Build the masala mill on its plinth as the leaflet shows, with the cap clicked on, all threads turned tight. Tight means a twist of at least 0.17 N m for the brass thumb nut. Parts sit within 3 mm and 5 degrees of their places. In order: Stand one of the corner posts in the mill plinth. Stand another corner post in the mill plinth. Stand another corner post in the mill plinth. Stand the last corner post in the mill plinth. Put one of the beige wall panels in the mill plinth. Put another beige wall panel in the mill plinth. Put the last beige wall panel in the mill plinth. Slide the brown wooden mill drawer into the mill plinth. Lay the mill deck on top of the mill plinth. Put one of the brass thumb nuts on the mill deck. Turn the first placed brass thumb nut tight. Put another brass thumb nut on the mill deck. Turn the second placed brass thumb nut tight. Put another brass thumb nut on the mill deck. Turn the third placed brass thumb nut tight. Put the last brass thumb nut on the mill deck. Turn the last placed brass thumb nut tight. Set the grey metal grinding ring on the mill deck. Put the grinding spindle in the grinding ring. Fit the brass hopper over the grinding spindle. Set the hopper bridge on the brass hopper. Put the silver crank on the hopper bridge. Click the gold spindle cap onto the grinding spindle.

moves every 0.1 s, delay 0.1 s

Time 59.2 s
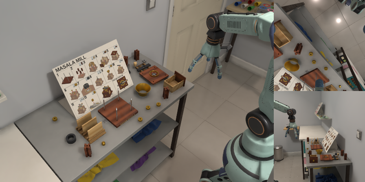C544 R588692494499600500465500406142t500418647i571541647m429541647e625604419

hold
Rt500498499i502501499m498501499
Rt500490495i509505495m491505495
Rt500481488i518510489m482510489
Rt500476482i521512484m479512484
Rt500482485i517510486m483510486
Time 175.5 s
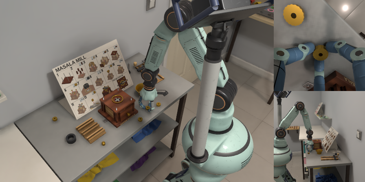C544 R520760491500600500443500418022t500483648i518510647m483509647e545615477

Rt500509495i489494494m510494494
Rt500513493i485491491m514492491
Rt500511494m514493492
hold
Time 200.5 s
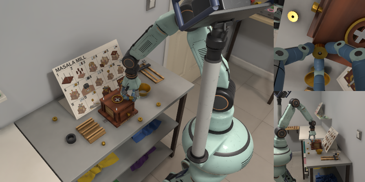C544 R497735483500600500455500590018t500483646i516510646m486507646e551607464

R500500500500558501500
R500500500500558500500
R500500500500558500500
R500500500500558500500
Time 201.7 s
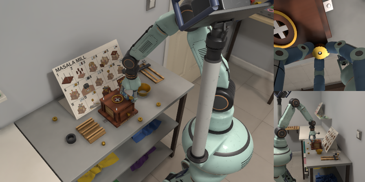C544 R497735483500600500600500495023t500481647i518511647m484508646e551607464

R501500500500467500500
R501500501500456500500i502501500m497502500
R501500501500449500500m497502500
R500500501500444500500i500499500
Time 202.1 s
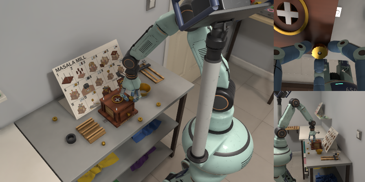C544 R497735483500600500584500554030t500477647i521513647m481510646e552607464

R500499501500443499500
R500499501500443499500t500499500
R500500501500443500500m500501500
R500500501500442500500
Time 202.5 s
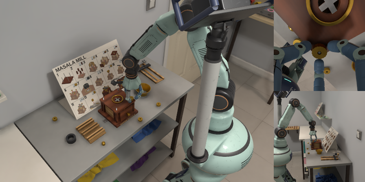C544 R497735483500600500514500599031t500476647i521512647m479511646e552607464

R500500501500442500500
R500500501500442500500
R499500500500441500500
R499500500500441499500
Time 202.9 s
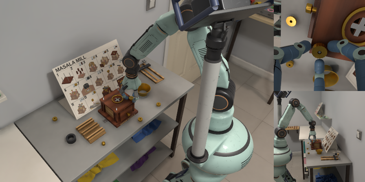C544 R497735484499600500433500574032t500476647i521512647m480512646e552607464

R499500500500442499500
R499500500500443500500
R499500500500443500500
R499500500500442500500
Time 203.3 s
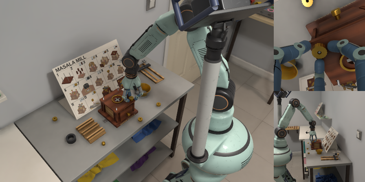C544 R496735484500600500400500497032t500476647i521512647m480512646e551607464

R499500500500441500500
R499500499500442500500
R500500499501442499500
R500500499501442499500
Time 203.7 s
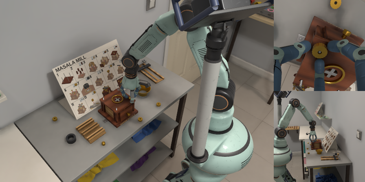C544 R496735483500600500438500422032t500476647i521512647m480512646e551607464

R500501499500442500500
R500501499500442500500
R500500499500442500500
R500500499500443500500
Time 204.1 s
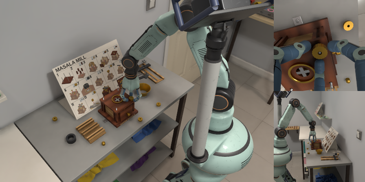C544 R496735483500600500521500402032t500476647i521512647m480512646e551607464

R501500500500447500500
R501500500500451499500t500506500i496497500m504498500
R501500499500462500500
R500500499500473500500t500506500i495497500m504498500
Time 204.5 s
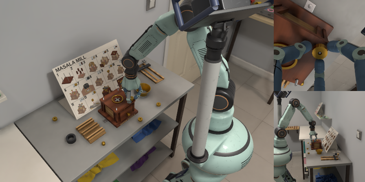C544 R496735483500600500580500439025t500480647i518510647m482511646e551607464

R500500500501485500500t500506500i499500500m504497500
Rt500501499m504497500
Rm504497500
Rt500506497i494495497m504498498
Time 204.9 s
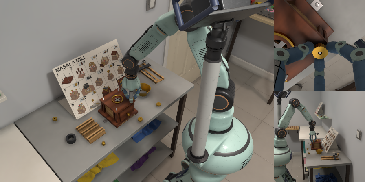C544 R496735483500600501587501451022t500481647i518511647m485509647e551607464

R500500500499502500500t500512496i487491494m509494495
R500500500499510500500t500515494i485490492m512493492
R500500500500521500500
R500500500500534500500m511492493
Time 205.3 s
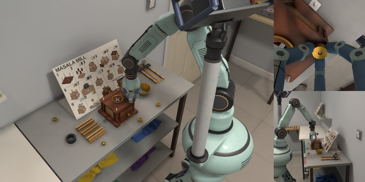C544 R496735483500600500578500437019t500483647i516510647m487509646e551607464

R500500500500544500500i485490492
R499500501500552500500m511491493
R499500501500556500500t500515493i483489491m513490492
R500499501500559500500t500516492i481488489m515489490
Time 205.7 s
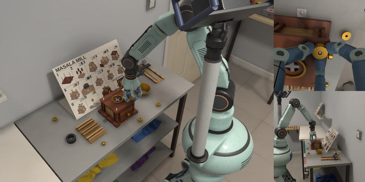C544 R496735483500600500515500401019t500483647i516510647m487509646e551607464

R500499501500559501500t500517492
R500500501500558501500m516488490
R500499501500558500500m515488490
R500499501500559500500
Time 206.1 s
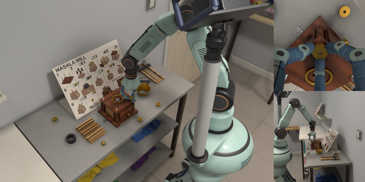C544 R496735484500600500433500426019t500483647i516510647m487509646e551607464

R500500500500559501500
R500499500500558501500
R500499501500558501500
R500500500500558500500
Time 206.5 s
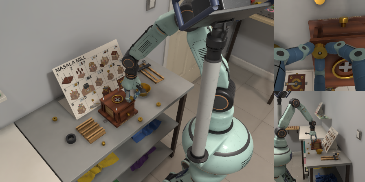C544 R497735484500600501400500504019t500483647i516510646m487509646e551607464

R500499500500559501500
R500499500500558501500
R501499500500559501500
R500499500500559501500
